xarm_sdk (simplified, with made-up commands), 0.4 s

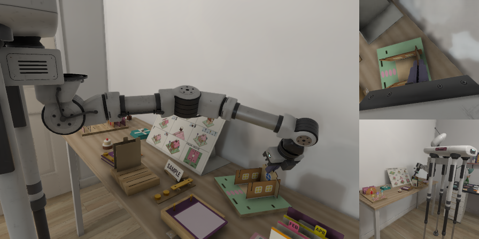R 861 -256 915, 18 50 -85, 95 -32 1, 2. Base. Camera 210 -677 1301, 50 82 -29, 86 -51 4
arm.set_servo_cartesian([861.0, -256.1, 915.2, 179.2, -32.3, 71.5])
arm.set_gripper_position(16)
base.move(0.0, 0.0, 0.0)

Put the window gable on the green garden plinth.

arm.set_servo_cartesian([861.3, -256.0, 913.2, 179.6, -31.7, 70.8])
arm.set_gripper_position(132)
base.move(0.1, 0.0, 0.0)
